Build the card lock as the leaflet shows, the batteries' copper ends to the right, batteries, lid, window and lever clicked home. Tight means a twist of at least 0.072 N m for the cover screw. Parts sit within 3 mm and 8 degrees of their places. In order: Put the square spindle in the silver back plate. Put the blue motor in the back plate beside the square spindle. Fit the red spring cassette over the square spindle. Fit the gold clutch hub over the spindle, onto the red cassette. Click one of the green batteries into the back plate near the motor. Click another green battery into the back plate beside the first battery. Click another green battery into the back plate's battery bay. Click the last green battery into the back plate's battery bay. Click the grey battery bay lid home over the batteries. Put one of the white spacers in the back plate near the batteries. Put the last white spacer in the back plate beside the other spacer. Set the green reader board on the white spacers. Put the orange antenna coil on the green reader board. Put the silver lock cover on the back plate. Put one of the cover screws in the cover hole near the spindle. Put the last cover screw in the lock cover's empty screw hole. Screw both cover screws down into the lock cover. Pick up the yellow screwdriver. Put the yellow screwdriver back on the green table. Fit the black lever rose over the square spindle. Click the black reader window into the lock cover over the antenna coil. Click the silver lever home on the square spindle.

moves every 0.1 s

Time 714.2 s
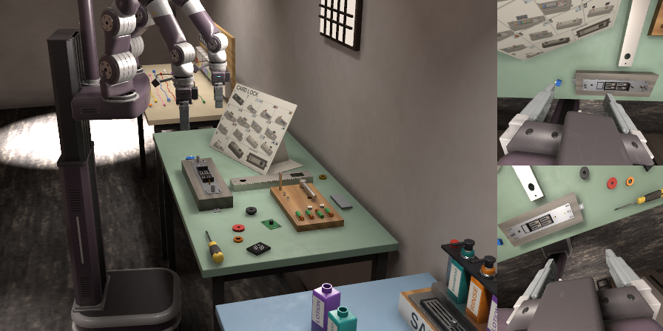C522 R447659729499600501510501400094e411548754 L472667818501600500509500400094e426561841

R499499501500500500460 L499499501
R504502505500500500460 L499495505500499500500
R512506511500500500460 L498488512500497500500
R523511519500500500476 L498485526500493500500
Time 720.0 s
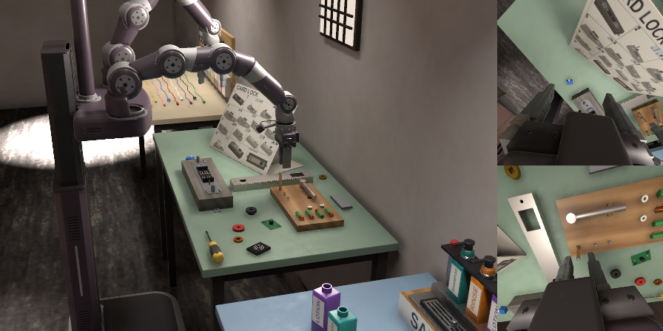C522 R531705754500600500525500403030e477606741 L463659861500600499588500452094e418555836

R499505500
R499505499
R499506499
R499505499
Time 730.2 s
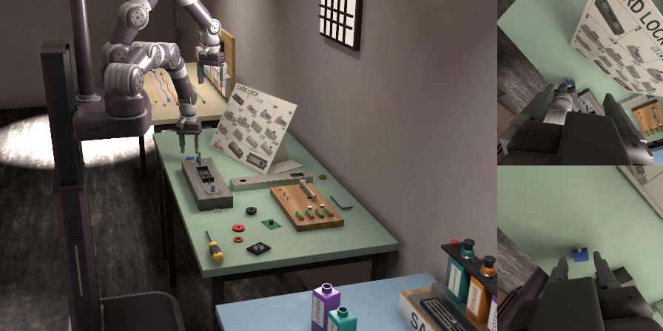C522 R439725840500600500599500487050e425615796 L463659862500600499588500452094e418555836

R499521494
R500517497
R500512498
R499505499
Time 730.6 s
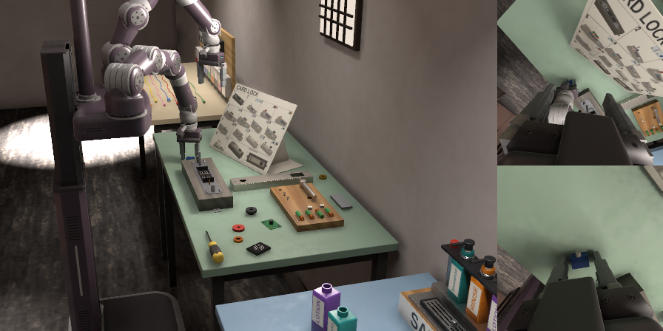C522 R439733839500600500599500487050e425622796 L463659862500600499588500452094e418555836

hold
R499499499
hold
R500499499500500500460
R499499499500500500460
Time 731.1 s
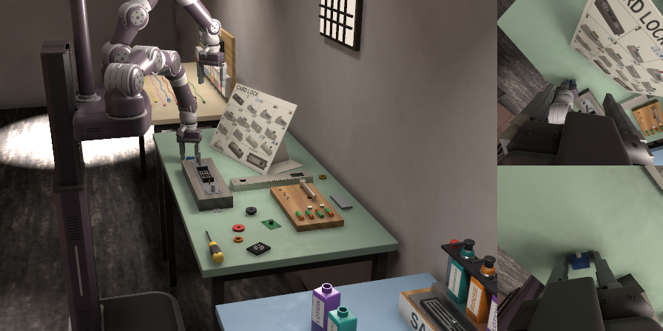C522 R439733839500600500599500487042e425622796 L463659862500600499588500452094e418555836

R499499499500500500460
hold
R500497499
R500489498501499500500
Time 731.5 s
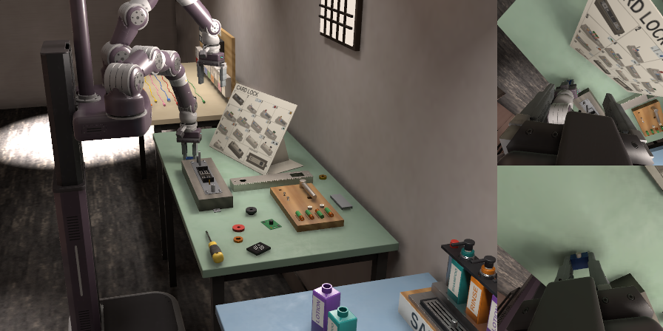C522 R439733839500600500599500487031e425622796 L463659862500600499588500452094e418555836

R500477498501498500500
R500461496500496500500
R501450492499495500500
R505446481499493500500
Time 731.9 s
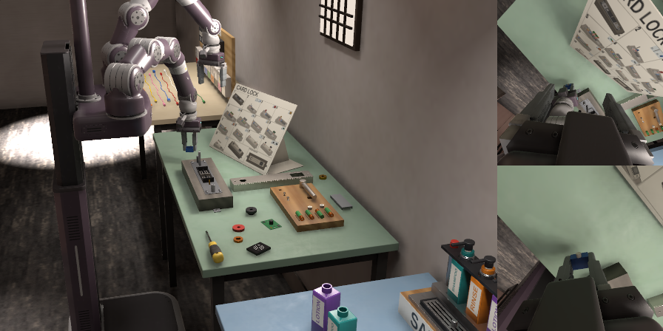C522 R439718837500600501600500492031e425607795 L463659862500600499588500452094e418555836

R508448470499492500500
R512459456499491500500
R515472446499490500500
R517483440499490500500
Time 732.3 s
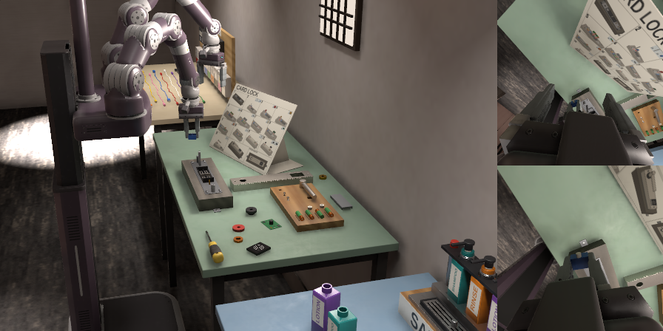C522 R444702821500600501600500505031e429586785 L463659861500600499588500452094e418555836

R518490439499490500500
R518499439499491500500
R516510443499492499500
R512526456499492499500
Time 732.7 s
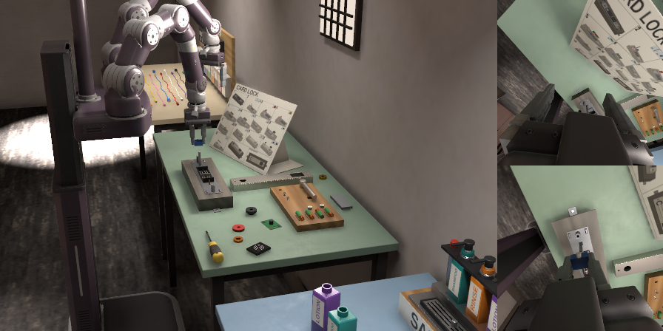C522 R451700799500600501599500517031e437580774 L463659861500600499588500452094e418555836

R507537471499493499500
R503535485499496500500
R501525494500498500500
R500513498
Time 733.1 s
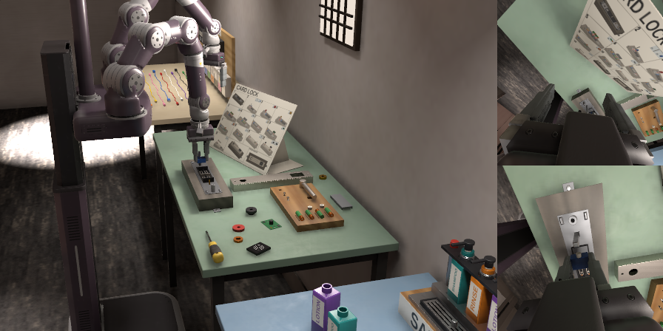C522 R454715789499600500597500525031e443590775 L463659862500600499588500452094e418555836

R499504499
hold
hold
hold
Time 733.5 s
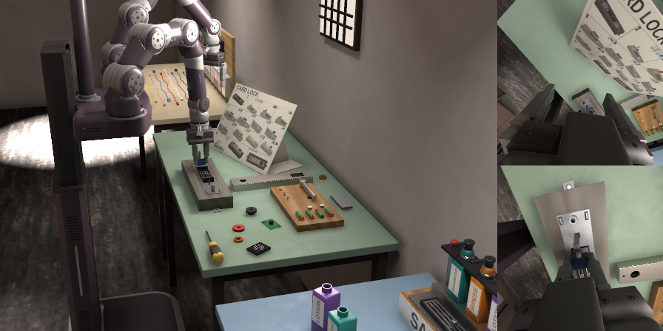C522 R454716789500600500597500525031e444591775 L463659861500600499588500452094e418555836

R500501499
R500504499
R500505499
R500504499
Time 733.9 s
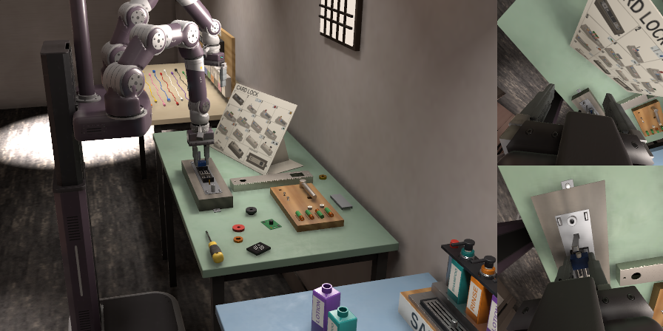C522 R454718789500600500597500525031e444593775 L463659862500600499588500452094e418555836

R500504499
R500504499
R500503499
R499502499
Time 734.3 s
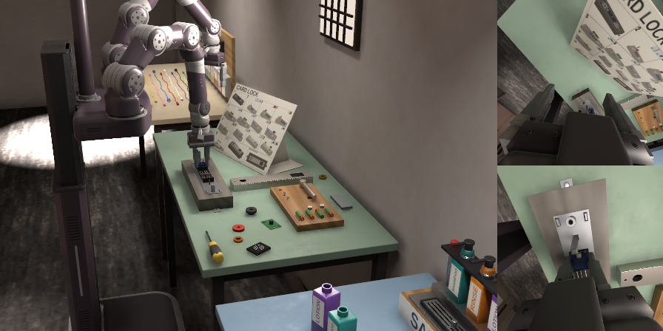C522 R455720789500600500597500525031e445594776 L463659862500600499588500452094e418555836

R499502499
R499502499
R499502499
R499502498
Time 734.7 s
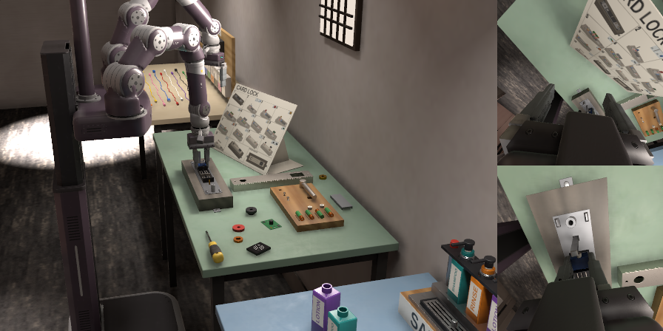C522 R454721789500600500597500525031e445596776 L463659862500600499588500452094e418555836

hold
hold
hold
R500500499500500500510
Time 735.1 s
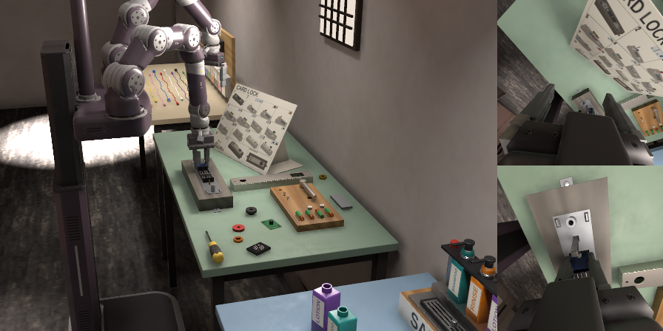C522 R454721789500600501597500525036e445596776 L463659862500600499588500452094e418555836

hold
hold
R499499499
R499492499
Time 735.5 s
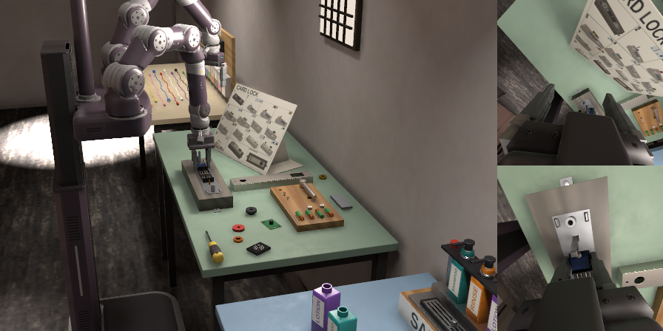C522 R454721789500600500597500525041e445596776 L463659862500600499588500452094e418555836

R499481498500501499500
R505474488500506500500
R515472472500515500500
R524478455500524500515
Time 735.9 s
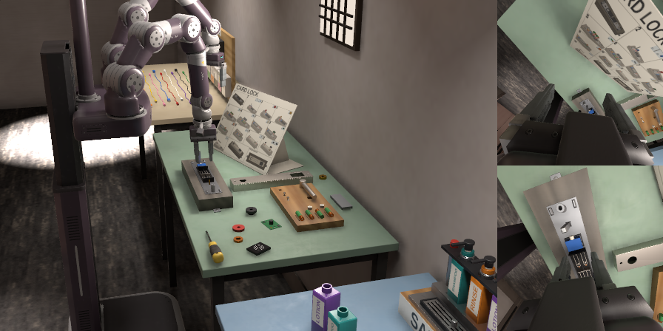C522 R459710782500600501599500511041e446587771 L463659862500600499588500452094e418555836

R530487444500530500500
R532495440500533500500
R531499438499536500500
R529501437499538500500e529501454 Le500500499
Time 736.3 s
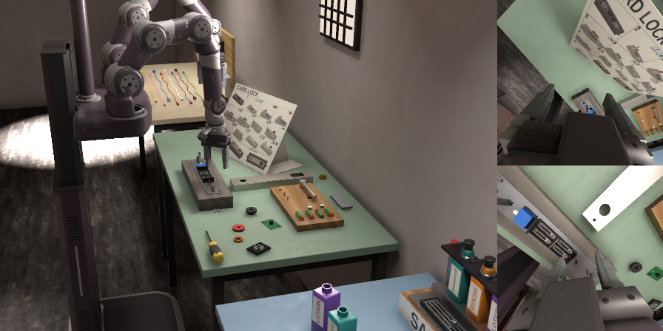C522 R472709757500600501593500462056e457583752 L463659861500600499588500452094e418555836

R527502436500539500500
R526502436500540500500
R524503434500540500500
R521504433499540500500
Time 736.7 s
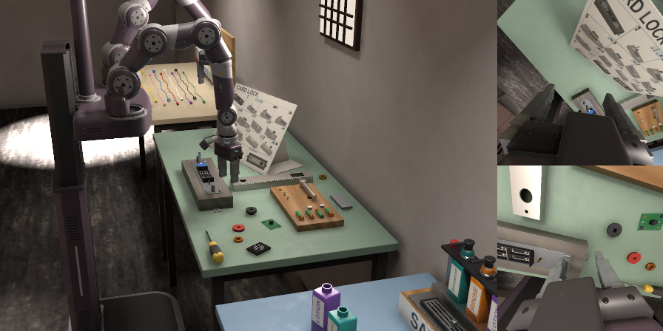C522 R482709734500600501563501422056e466584731 L463659861500600499588500452094e418555836

R518505432499539500500
R516507432499538500500
R514509432499536500500
R513514437499533500500
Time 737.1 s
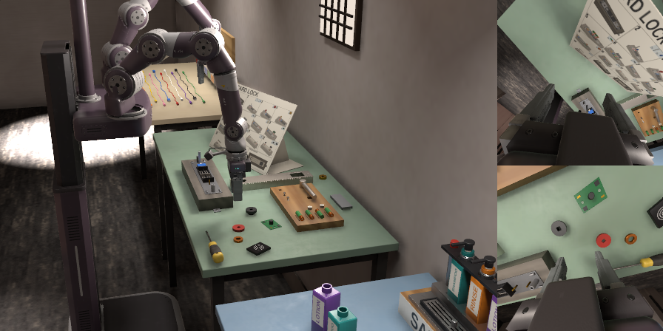C522 R490713703500600501507501400056e469589709 L463659861500600499588500452094e418555836

R511521444499529499500
R508525458499522499500
R504525476499515500500
R501519491499508500500
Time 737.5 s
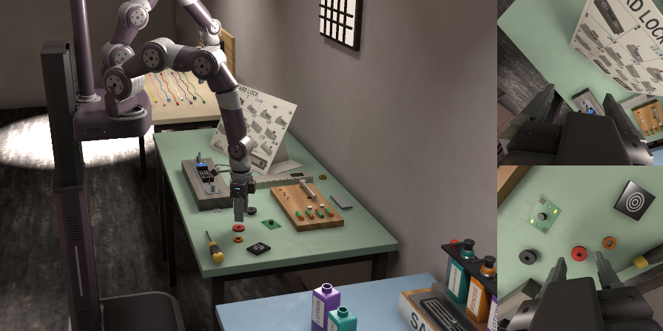C522 R494723689499600501478501402056e470600697 L463659861500600500588500452094e418555836

R500509498
R499501500499501499500
hold
hold
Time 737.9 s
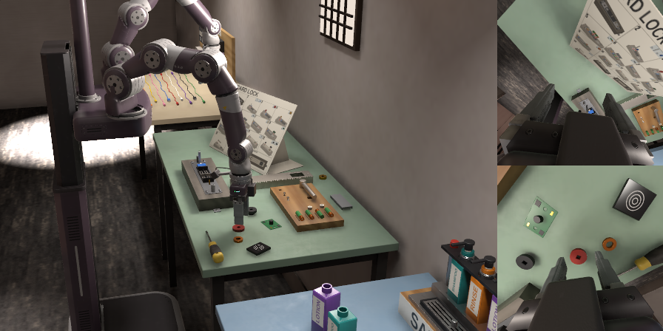C522 R494724688500600500477500403056e470602696 L463659861500600500588500452094e418555836

R498501502500511500500
R496503503500522500500
R495506504500529500500
R494508505501531500500
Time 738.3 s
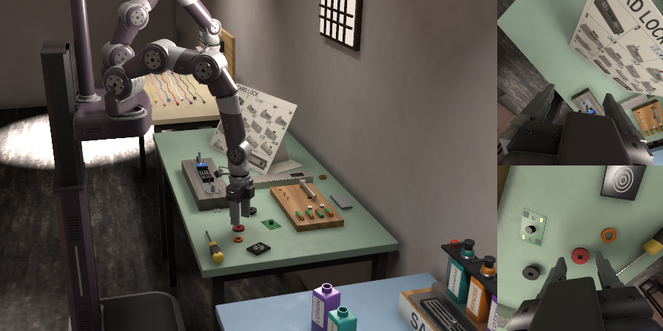C522 R492727690500600500447500415056e471603697 L463659861500600500588500452094e418555836

R495512504501527500500
R496516503500521499500
R497516502500512499500
R498512501500504500500
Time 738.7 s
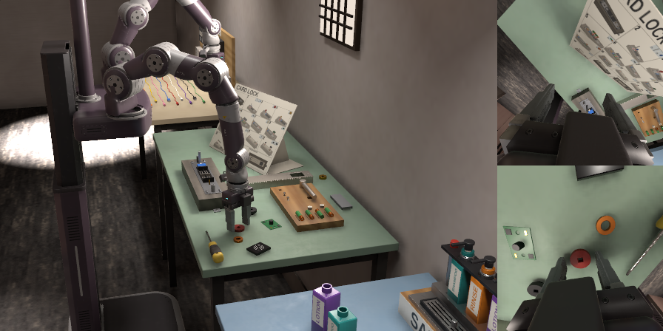C522 R491733691500600500427500432056e472609697 L463659861500600500588500452094e418555836

R499506500
hold
hold
R499499500
R499499500500500500460
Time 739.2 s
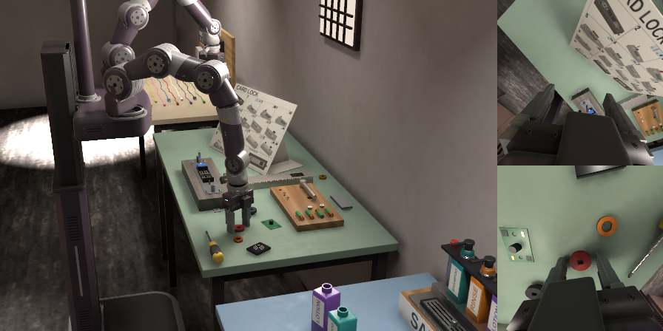C522 R491734691500600500427500432056e472610697 L463659861500600500588500452094e418555836

R499499500500500500460
R499499500500500500460
hold
R499497501
R499487502500497499500
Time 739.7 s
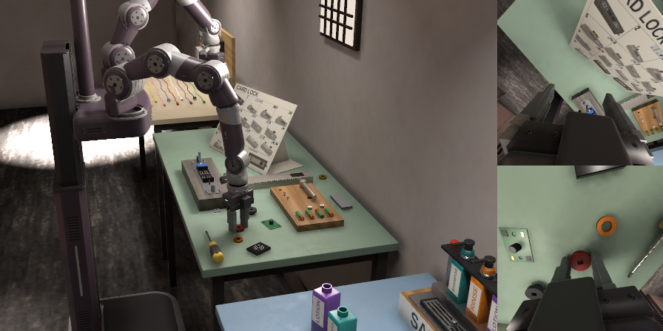C522 R491734691500600500427500432041e472610697 L463659861500600500588500452094e418555836

R498475505500493500500
R496464518500484500500
R492459533500476500500
R489460547500469500500
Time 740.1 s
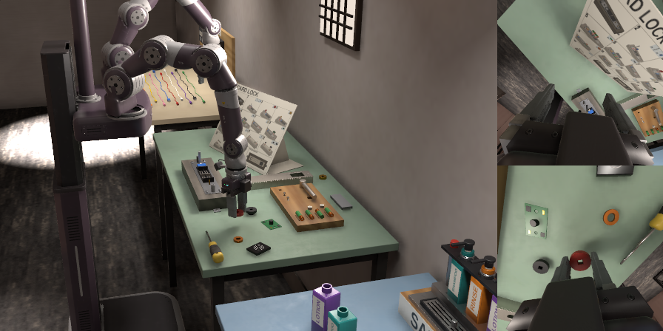C522 R490721698501600500443501418041e470597703 L463659861500600500588500452094e418555836

R487464556500464501500
R486468560500461501500
R486471562500459501500
R484474562500457501500
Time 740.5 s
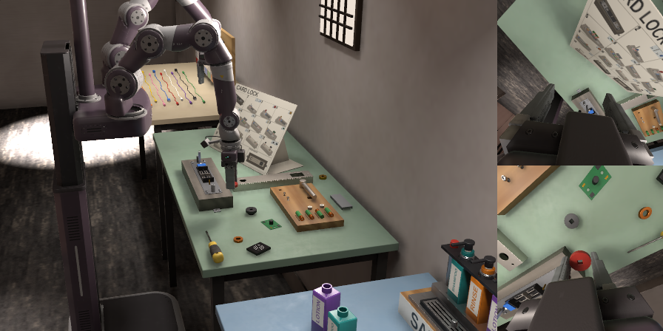C522 R484707722501600499495499400041e466582722 L463659861500600500588500452094e418555836

R482476563501456501500
R480479563501455501500
R478482564501454501500
R476485564500454501500
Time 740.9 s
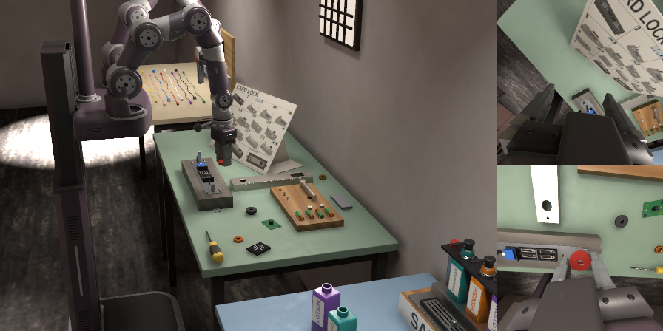C522 R476698748501600499557499418041e457574741 L463659861500600500588500452094e418555836

R474488563500455500500
R472492563501457500500
R470496563501458501500
R469499562501460501500
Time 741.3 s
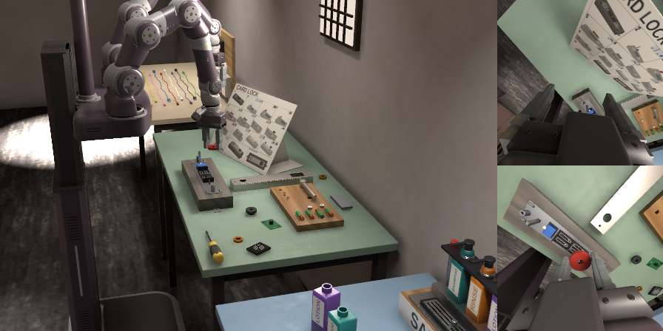C522 R465695774501600499594499467041e446572759 L463659861500600500588500452094e418555836

R468502560501462501500
R470508557501467501500
R474513550501472501500
R482518532501480500500
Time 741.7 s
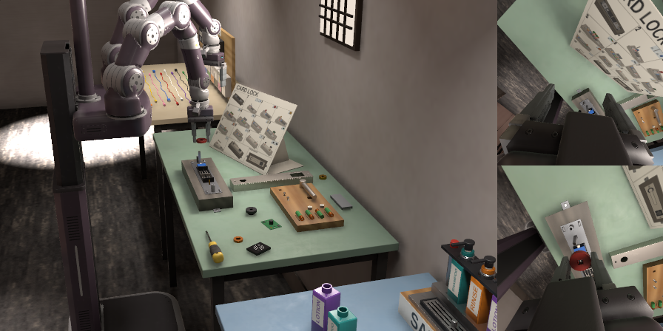C522 R454697795500600499599500511041e437577774 L463659862500600499588500452094e418555836

R490519516501488500500
R496513505
hold
R500500499501500500500
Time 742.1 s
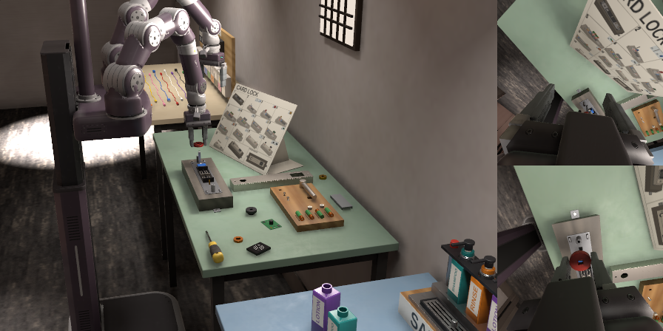C522 R451703802500600500597500526041e436582778 L463659861500600499588500452094e418555836

hold
hold
hold
R500500497
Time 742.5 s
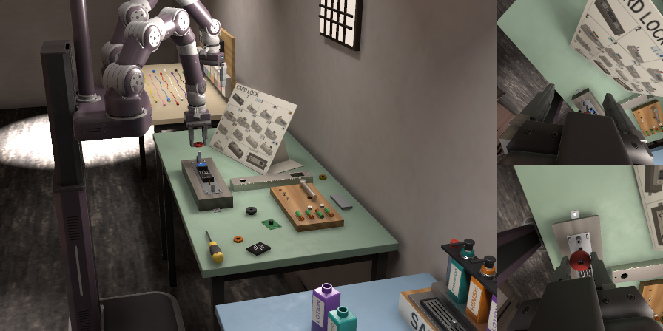C522 R451703802500600500597500526041e436583778 L463659862500600499588500452094e418555836

R500502495
R500503495
R500503495
R500503495
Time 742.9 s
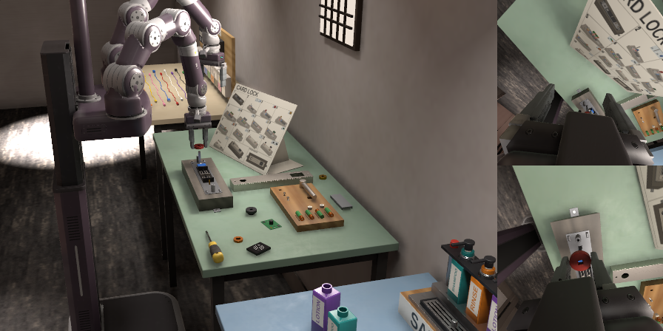C522 R451705800500600500597500526041e437583777 L463659861500600499588500452094e418555836

R500504496
R500504497
R500504497
R500504498
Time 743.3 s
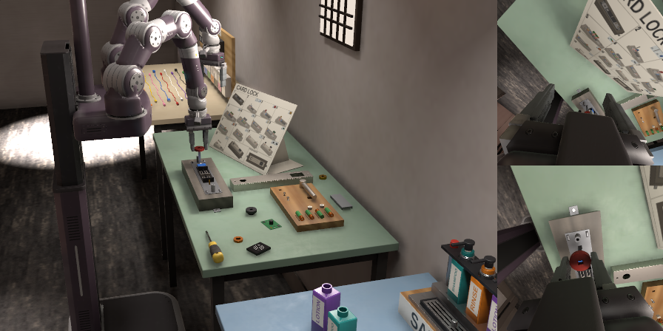C522 R452707799500600500597500526041e438585778 L463659862500600499588500452094e418555836

R499503498
R499502499
R499502499
R500503499
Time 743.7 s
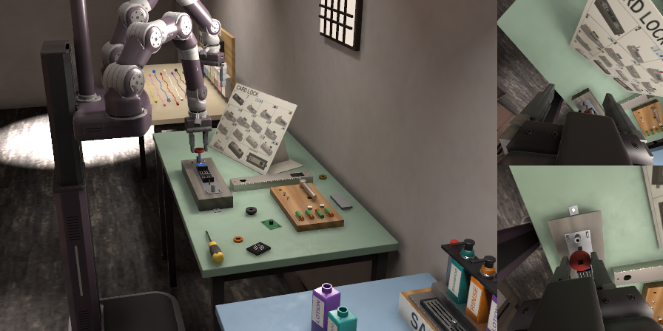C522 R452708799500600500597500526041e438586778 L463659862500600499588500452094e418555836

R499504498
R499503498
hold
hold
hold
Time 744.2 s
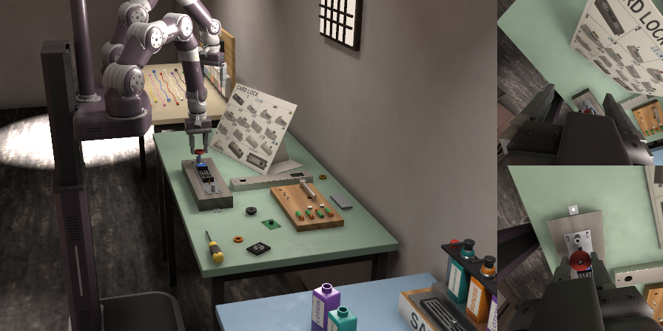C522 R452710799500600500597500526041e438587778 L463659862500600499588500452094e418555836

R499506499
R499514500
R499519500
R499519499
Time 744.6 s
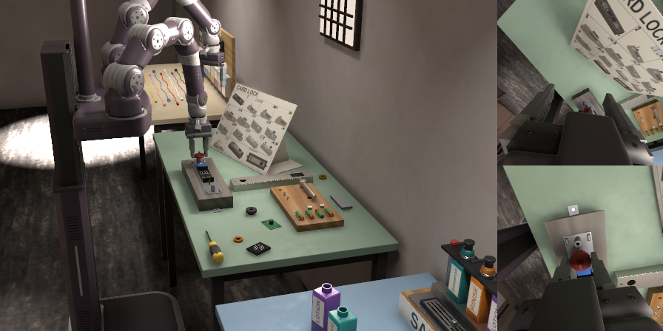C522 R452714799500600500597500526041e439592780 L463659861500600499588500452094e418555836

R499517499
R499514499
R499510500
R499507500
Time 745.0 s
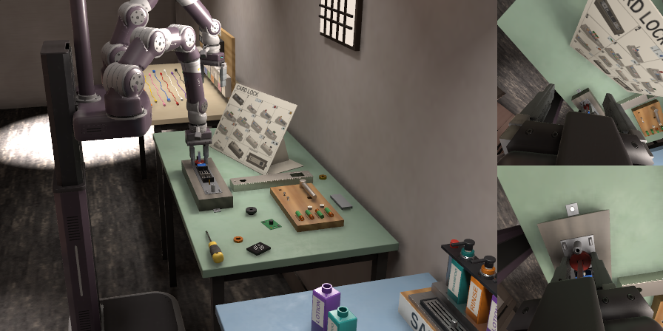C522 R452721799500600500597500526041e440598782 L463659861500600499588500452094e418555836

R499503500
hold
hold
R499499499
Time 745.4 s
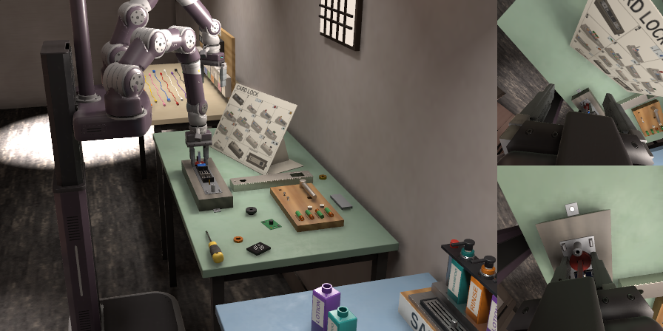C522 R452722799500600500597500526041e440598782 L463659861500600499588500452094e418555836

hold
hold
hold
hold
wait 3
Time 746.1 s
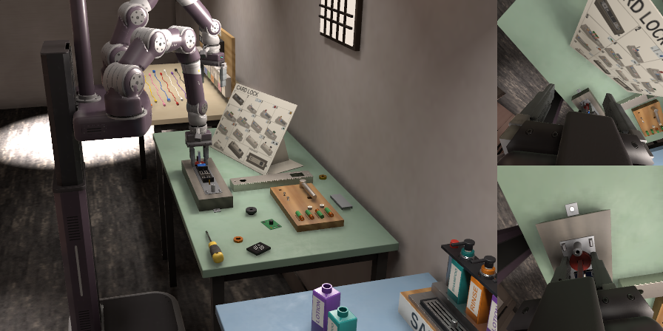C522 R452722799500600500597500526041e441598782 L463659862500600499588500452094e418555836

R499499499500500500510
R499499499500500500508
hold
hold
R500497499
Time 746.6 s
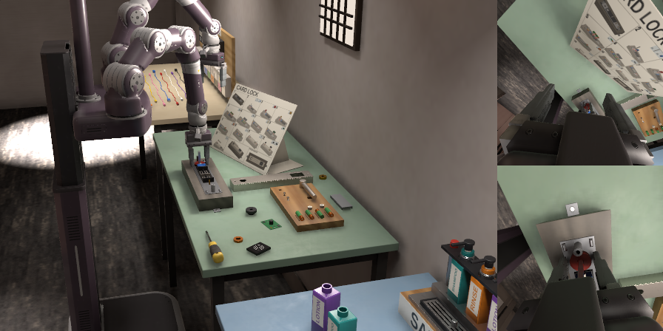C522 R451722799500600500597500526049e440598782 L463659862500600499588500452094e418555836

R500488499
R500476500
R500461500500501500500
R506455497500505500500
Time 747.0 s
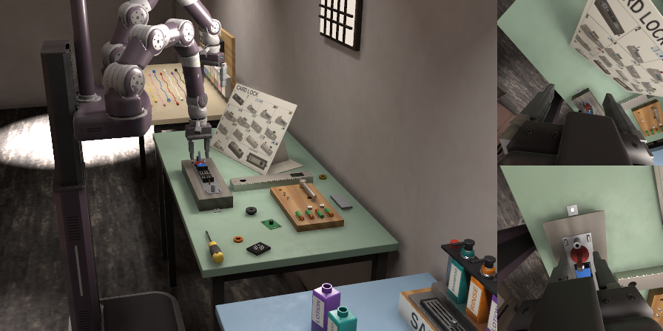C522 R452713799500600500597500525049e439590779 L463659862500600499588500452094e418555836

R527469489500517500500
R548488482500530500497
R558502478500539501500
R560508478500544500500
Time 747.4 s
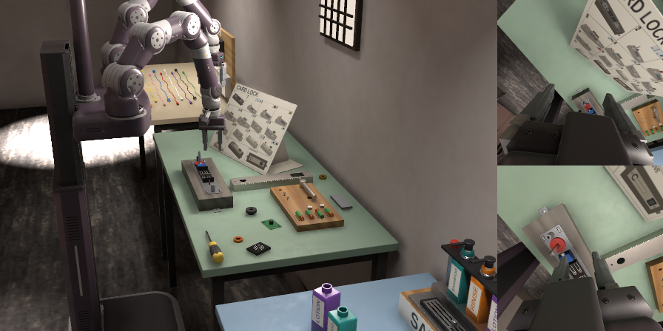C522 R465705795500600500600500495046e448586771 L463659861500600499588500452094e418555836

R560509478500547499500
R559509477500549499500
R558509477500548499500
R558510478500546499500
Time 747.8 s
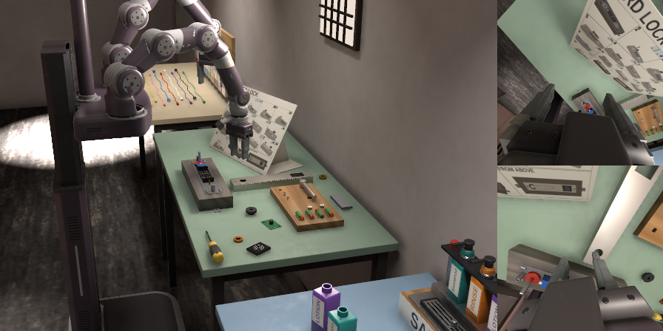C522 R493709785500600500569501427046e461595763 L463659861500600499588500452094e418555836

R554513479500540499500
R546515482500532499500
R531516488500522499500
R516515493500514499500
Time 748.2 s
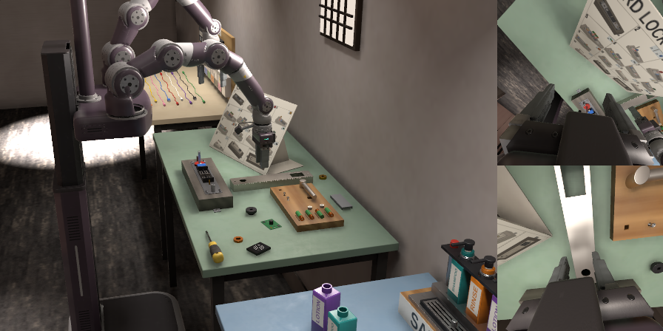C522 R512714779500600500531500405046e470607757 L463659861500600499588500452094e418555836

R506509496500507499500
R501503498
hold
hold
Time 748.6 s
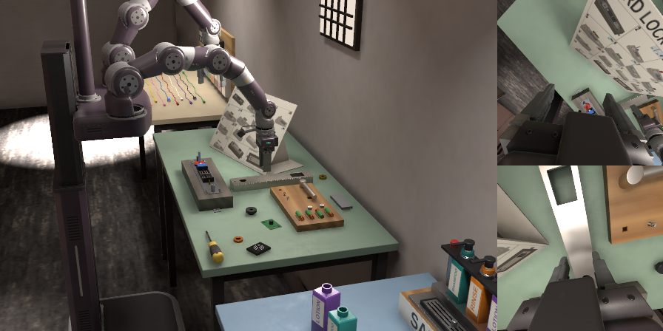C522 R514718778500600500522500402046e471610756 L463659861500600499588500452094e418555836

hold
hold
B503500500
B512500500
B524500500
